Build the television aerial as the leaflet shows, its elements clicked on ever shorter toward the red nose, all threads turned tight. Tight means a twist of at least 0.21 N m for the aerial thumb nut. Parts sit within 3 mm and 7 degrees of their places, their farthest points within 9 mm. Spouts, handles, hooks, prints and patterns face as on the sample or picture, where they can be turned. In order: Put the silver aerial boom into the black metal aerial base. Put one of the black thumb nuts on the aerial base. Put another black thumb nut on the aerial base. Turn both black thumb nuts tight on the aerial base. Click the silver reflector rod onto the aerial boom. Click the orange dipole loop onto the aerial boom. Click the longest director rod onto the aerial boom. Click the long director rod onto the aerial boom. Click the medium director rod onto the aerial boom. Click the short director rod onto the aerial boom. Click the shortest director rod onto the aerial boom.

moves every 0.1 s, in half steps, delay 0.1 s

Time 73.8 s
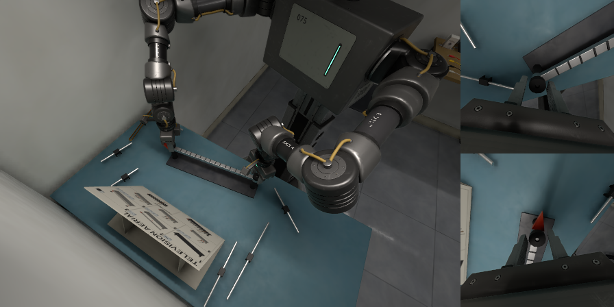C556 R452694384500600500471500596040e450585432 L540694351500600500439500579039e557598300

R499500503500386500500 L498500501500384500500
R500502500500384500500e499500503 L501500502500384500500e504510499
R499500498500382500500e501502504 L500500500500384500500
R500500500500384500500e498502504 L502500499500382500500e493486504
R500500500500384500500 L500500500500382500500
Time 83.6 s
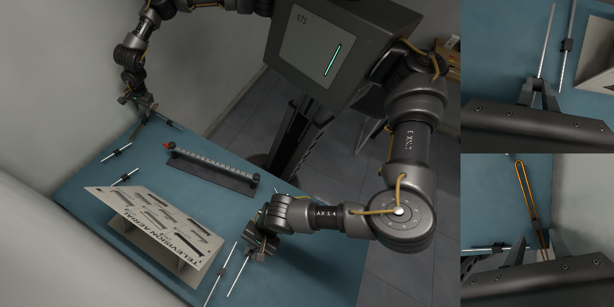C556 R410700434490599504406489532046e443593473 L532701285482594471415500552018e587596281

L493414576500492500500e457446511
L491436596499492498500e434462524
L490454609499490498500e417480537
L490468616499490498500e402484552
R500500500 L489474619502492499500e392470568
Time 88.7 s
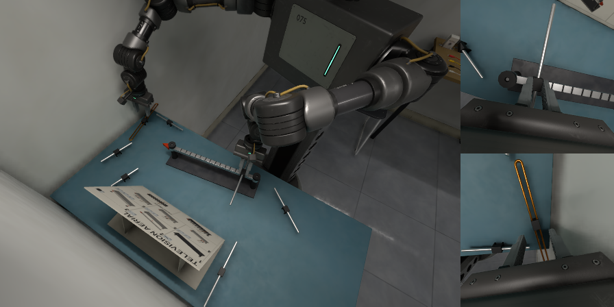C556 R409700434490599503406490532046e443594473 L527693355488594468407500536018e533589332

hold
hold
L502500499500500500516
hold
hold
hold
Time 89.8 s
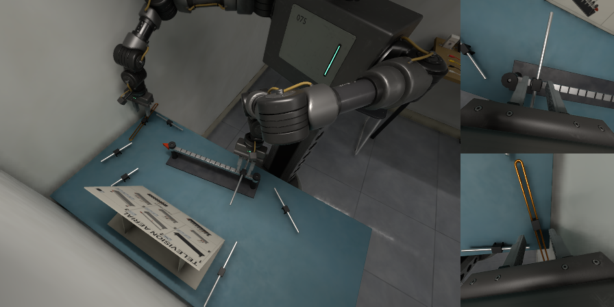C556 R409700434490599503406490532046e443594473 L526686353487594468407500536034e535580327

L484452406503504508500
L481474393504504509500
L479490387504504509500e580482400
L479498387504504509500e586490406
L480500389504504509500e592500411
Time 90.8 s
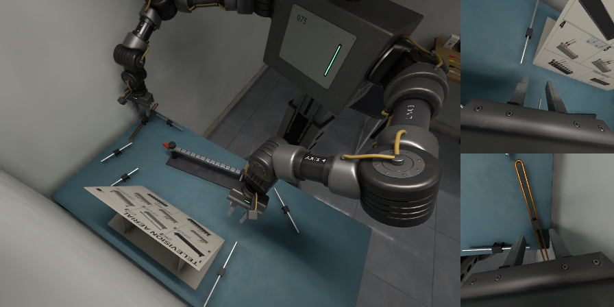C556 R410700434490599503406489532046e443594473 L516677300472593476411484542034e577577284

L479520394504504509500
L482538402504504509500
L484564417504504509500
L488582434504504509500e521576496
L492586455502504506500
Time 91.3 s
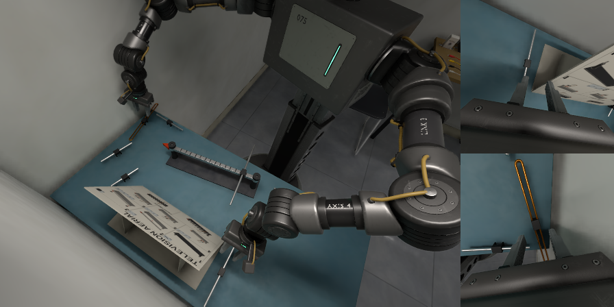C556 R410700434490599503406489532046e443594473 L511687275464591481414475544034e586588280

L494570473501502504500
L496542491
hold
hold
hold
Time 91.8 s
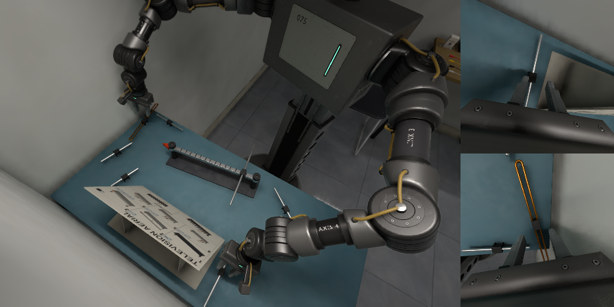C556 R409700434490599503406490532046e443594473 L510699270461590482415472545034e586596281

R500504500500500500488
R495520496500498500500
R493540493500494500500
R494554494
R495554496
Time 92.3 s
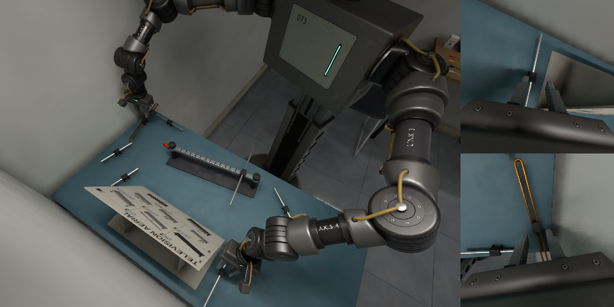C556 R409704434490599503405490531034e444596470 L510699270461590482415472545034e586596281

R497542499
R500528500
hold
R500504500
hold
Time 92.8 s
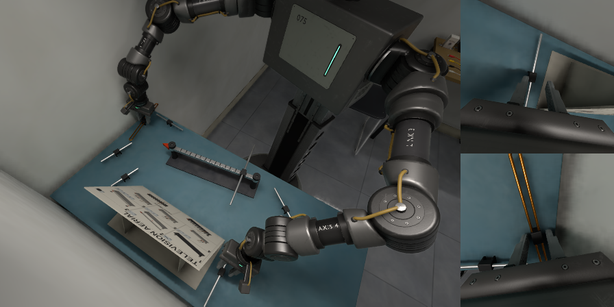C556 R408713433490599503405490530034e445603466 L510699270461590482415472545034e586596281

hold
hold
R502500499500500500466 L500500500
hold
hold
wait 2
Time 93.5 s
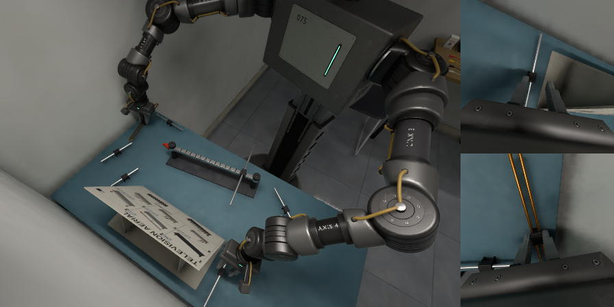C556 R408714433490599503405490530020e445603466 L510699270461590482415472545034e586596281

hold
R502486499
R505462497
R513432491
R526410485
R545406471499502498500
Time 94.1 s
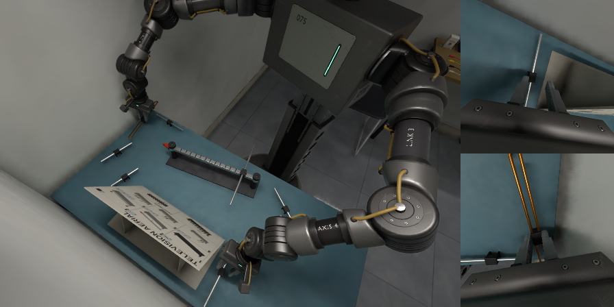C556 R410705432490599503405489530019e443595471 L510699270461590482415472545034e586596281

R564418459
R580442448499502496500
R590464441e498478471
R594480436499500496500
R596486435499500496500
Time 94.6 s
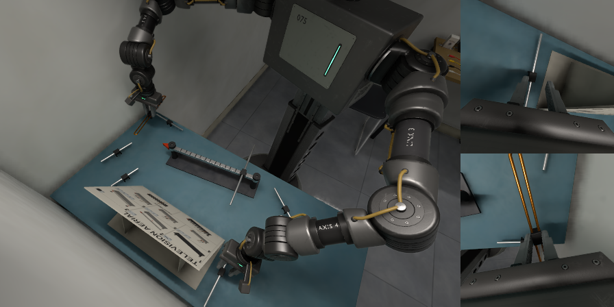C556 R428689420491600502405491531019e443587468 L510699270461590482415472545034e586596281

R599488436499502496500
R602488436
R597486437501502497500
R597486437499502496500
R598486434e515498421
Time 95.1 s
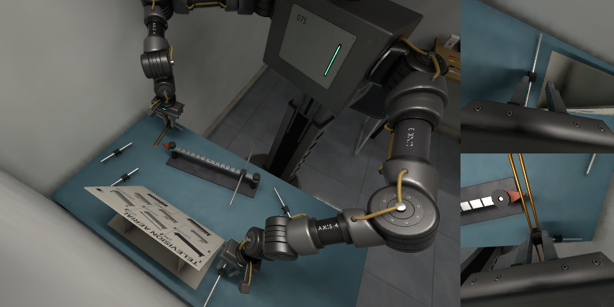C556 R452685404494600502406494532019e444588452 L510699270461590482415472545034e585596281

R597488437e519496419
R596486435499500498500e527486406
R596486438499502496500e531482408
R596486438e536486409
R596488438499502496500e542492411
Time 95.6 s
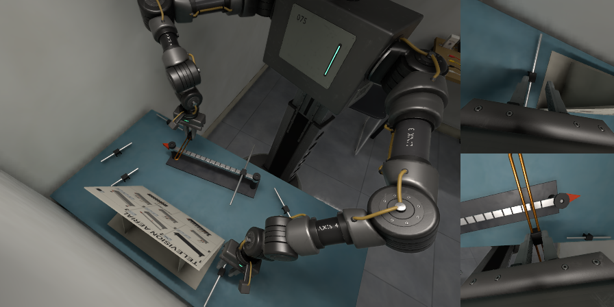C556 R474682389496600501406496533019e449586434 L510699270461590482415472545034e585596281

R596486435e548494412
R599486436498502497500e556480406
R599490436e564480408
R597496437
R592514440498500497500
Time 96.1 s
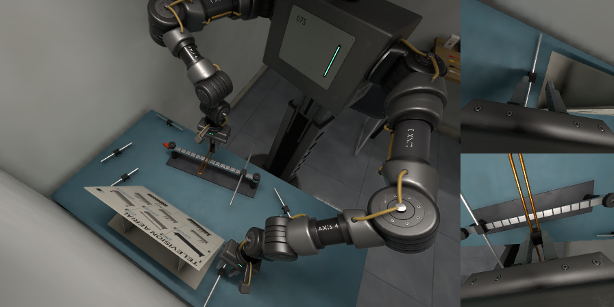C556 R500679371498600501406498535019e465583406 L510699270461590482415472545034e585596281

R580534448
R562546460
R540542474
R520528487
R507512496
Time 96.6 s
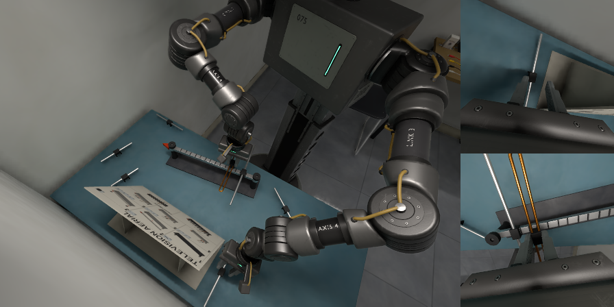C556 R516687360500600500406500535019e476590396 L510699270461590482415472545034e585596281

hold
R498500501500502500500
hold
hold
hold
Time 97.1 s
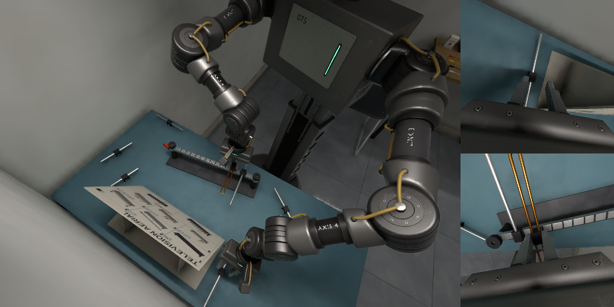C556 R517689360500600500407500536019e477592396 L510699270461590482415472545034e585596281

R500504500
R500508500
R498512501
R498512501
R498512501
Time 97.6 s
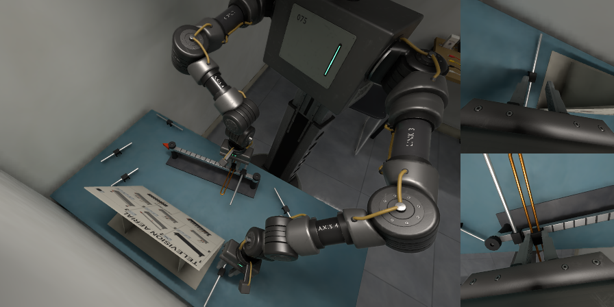C556 R517690360500600500406500535019e477593396 L510699270461590482415472545034e585596281

R500512500
R500512500
R500512500
R500512500
R500512500
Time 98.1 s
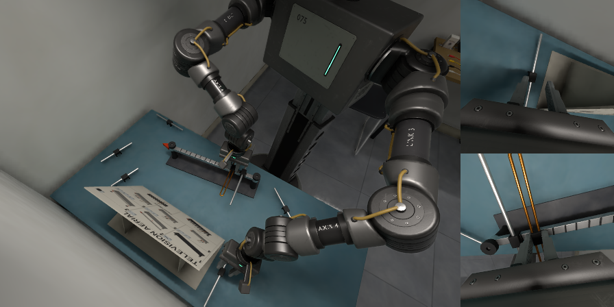C556 R516693360500600500407500536019e477595396 L510699270461590482415472545034e585596281

R501512502
R502516503
R502522503
R502524503
R502530506
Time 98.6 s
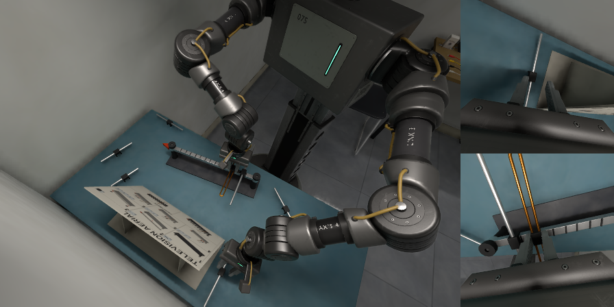C556 R516694360499600500406499535019e478596396 L510699270461590482415472545034e585596281

R502534506
R502538506
R499500498
hold
hold
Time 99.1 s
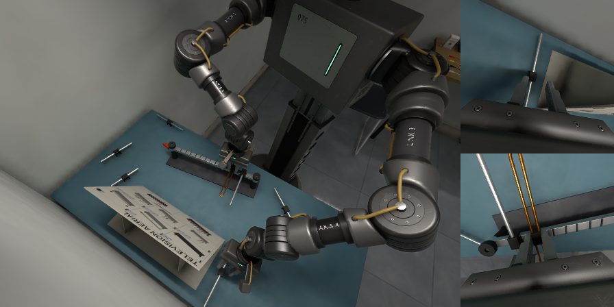C556 R516694360499600500406499535019e478596396 L510699270461590482415472545034e585597281

hold
R500500500
hold
hold
R500496500
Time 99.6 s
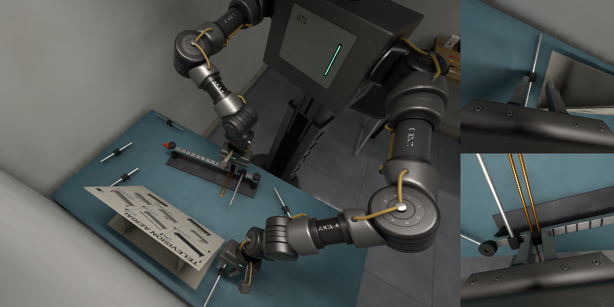C556 R516694360499600500406499535019e478596396 L510699270461590482415472545034e586596281

hold
hold
R500500500500500500500
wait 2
L500502500
R500500500500500500516
hold
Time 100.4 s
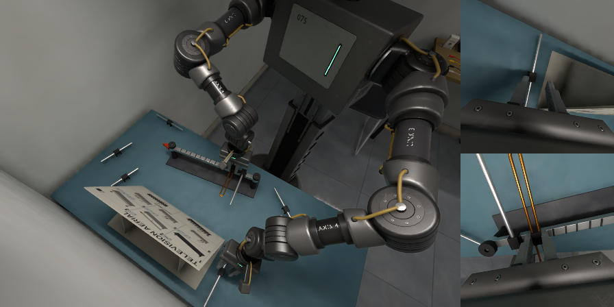C556 R516694360499600500406499535019e478596395 L510699270461590482415472545034e585596281

hold
hold
R498490504499500498500
R494468509
R483446521
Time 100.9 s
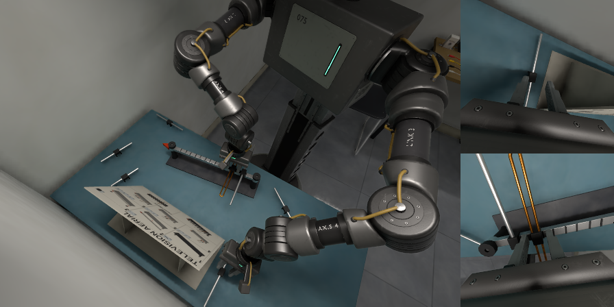C556 R516694360499600500406499535035e478596396 L510699270461590482415472545034e585596281

R463436543
R445442567502500499500
R431458581
R425474587
R425484587
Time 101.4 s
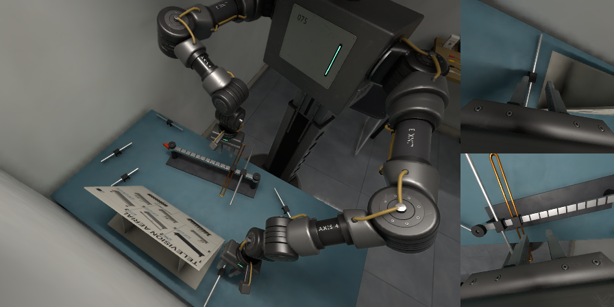C556 R506680372500600500406500535035e465586407 L510699270461590482415472545034e585596281

R427486586e439478593
R427488586e445478598
R425488587e451480604
R426488589
R430490584
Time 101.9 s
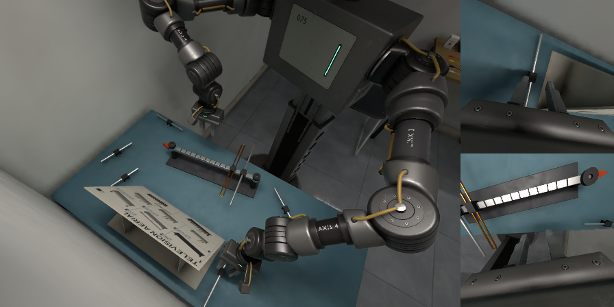C556 R488677394500600500406500535035e450580432 L510699270461590482415472545034e586596281

R437490572
R456492553
R477496527
R494498509
R500500500
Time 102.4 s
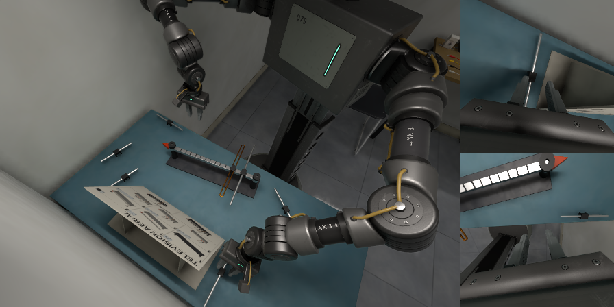C556 R475675409500600500406500535035e444578453 L510699270461590482415472545034e586596281

hold
hold
L496516501
L489536498
L489554498
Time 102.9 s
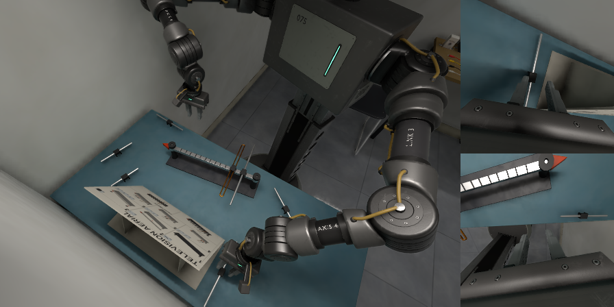C556 R475675410500600500406500535035e444578453 L510700270461590482415472545034e585597282

L492558498
L497548499
L498530501
L500516500
hold
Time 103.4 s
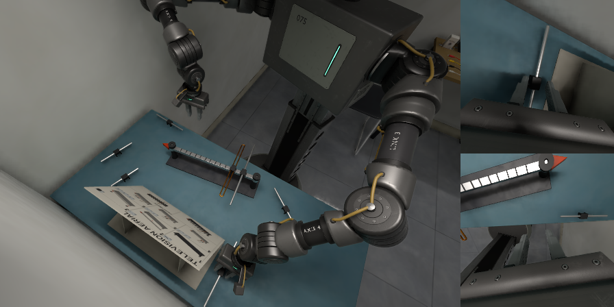C556 R475675409500600500406500535035e444578453 L508712269461590482415472545034e581607286

hold
hold
L500498500500500500466
hold
hold
hold
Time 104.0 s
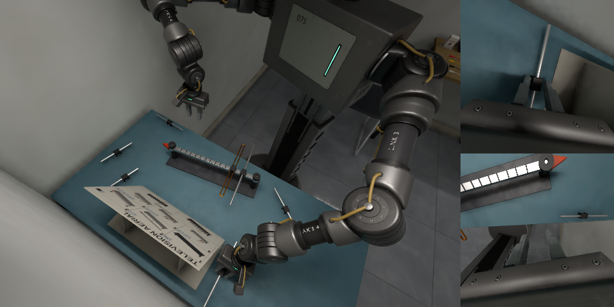C556 R475675409500600500406500535035e444578453 L508712269461590482415472545021e581607286

L500494500
L499470503
L499438506
L501408509499500498500e510428479
L504390514499498496500
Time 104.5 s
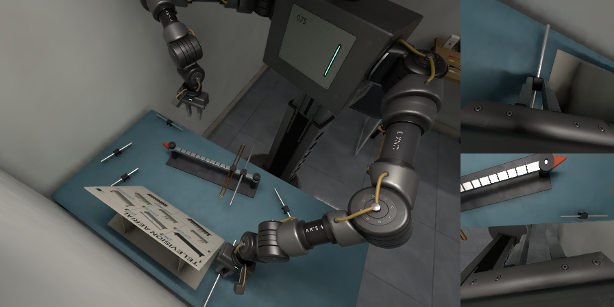C556 R474675409500600500406500535035e444578453 L508707270461590482415472545019e582603284

L507384522497496492500
L516396535497496492500
L527412556497498492500
L543438577497496492500e504446495
L553464592497496492500e491462501
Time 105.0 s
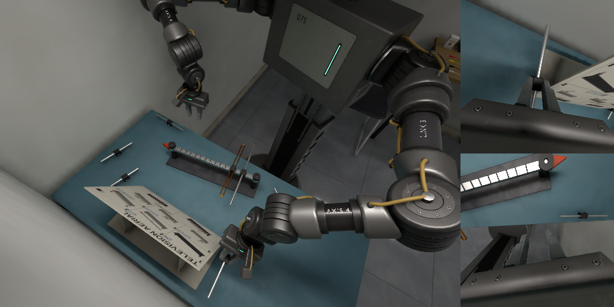C556 R474675409500600500406500535035e444578453 L512679279466592479413478544019e586581280

L557486599496496491500
L559498602496498491500
L556500604497496492500
L548502607497496492500
L533502610497496492500e406494549
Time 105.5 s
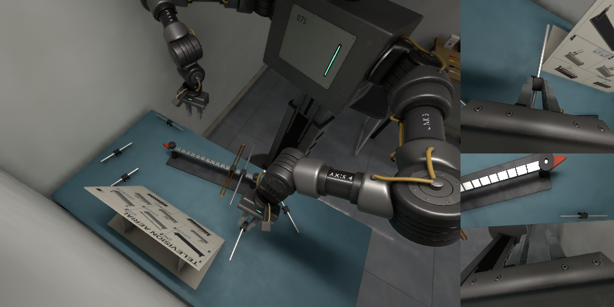C556 R475675409500600500406500535035e444578453 L526676304472593475410484541019e578578284

L510502615496496491500e383492574
L484500615496496491500e372492593
L459502610496496491500e373478609
L446502600497496492500e388480614
L435498595497496492500e406484612
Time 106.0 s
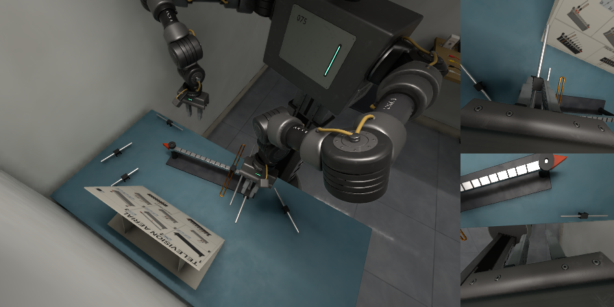C556 R475675410500600500406500535035e444579453 L526677328479594472408491539019e554576301

L436504592497496492500e420494612
L437508594498498494500e432502609
L443520592498498494500e443520604
L454540587498498494500
L469548570
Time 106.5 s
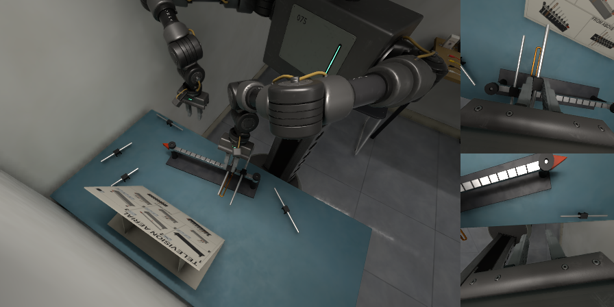C556 R475675409500600500406500535035e444578453 L509679354487594469407499536019e532578334

L486544548
L498532525
L502516511
hold
L500500500
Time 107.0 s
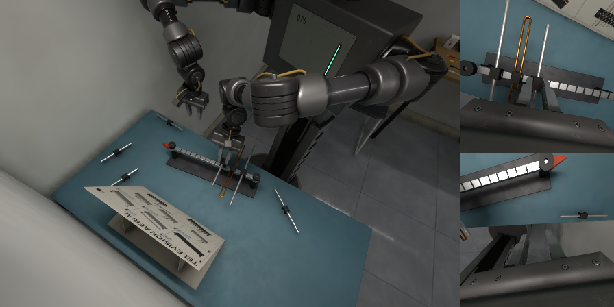C556 R475675409500600500406500535035e444578453 L506688363488594468407500536019e530585341

hold
hold
L502504499
L502508499497500499500
L499512498497502499500
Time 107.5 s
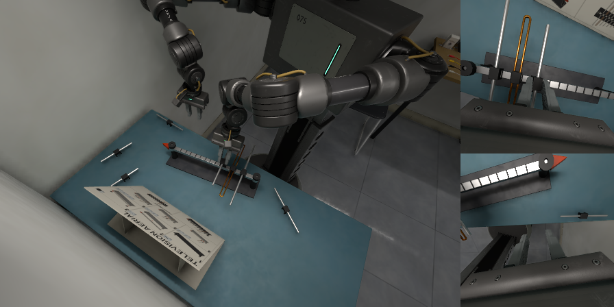C556 R475675409500600500406500535035e444578453 L506688363488594468407500536019e530585341

L499512498
L499512498
L500512500
L500512500
L500512500
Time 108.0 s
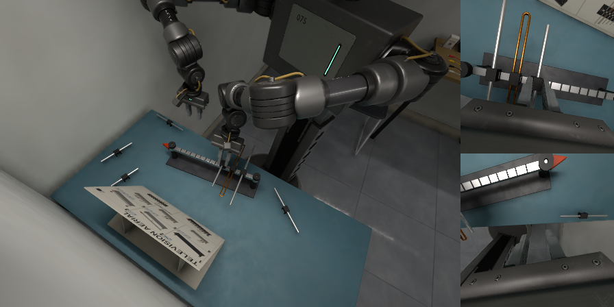C556 R475675410500600500406500535035e444578453 L506691363488594467407501537019e530588342

L502512499
L502512499
L504514499500500500500
L504520499
L506524498
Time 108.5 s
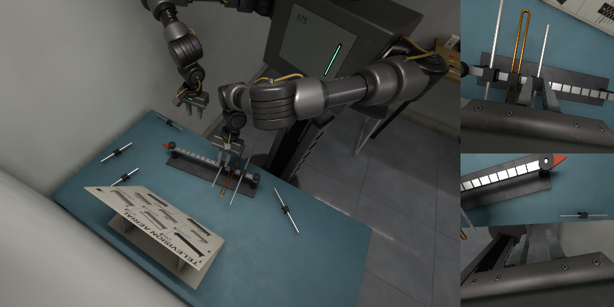C556 R475675410500600500406500535035e444578453 L506692363486593467407499537019e530589342

L506528498
L507530500
L507534500
L498502497500500500500
L499502498503500498500
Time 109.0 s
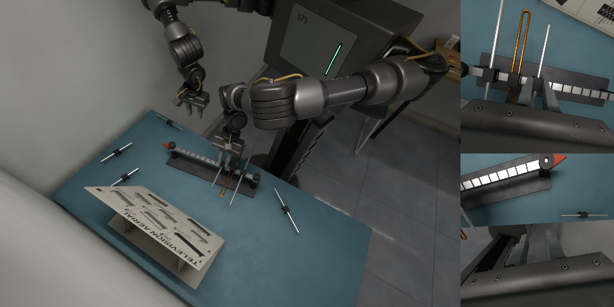C556 R475675410500600500406500535035e444578453 L506693363486593466407499537018e530590343

hold
hold
hold
hold
L502500499
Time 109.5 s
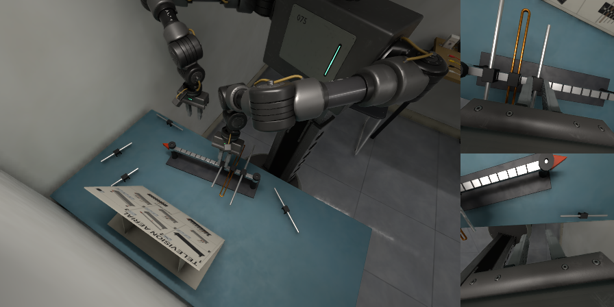C556 R475675410500600500406500535035e444578453 L506693363486593467407499537018e530589342

L502496499
hold
hold
L502500499499500498500
hold
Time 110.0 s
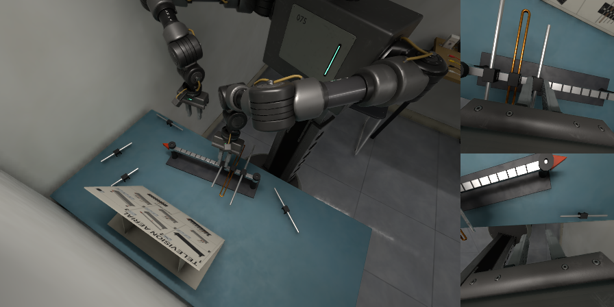C556 R474675410500600500406500535035e444578453 L506692363486594467407499537018e530589342

hold
L502490499
L502480499
L502476499
L502480499
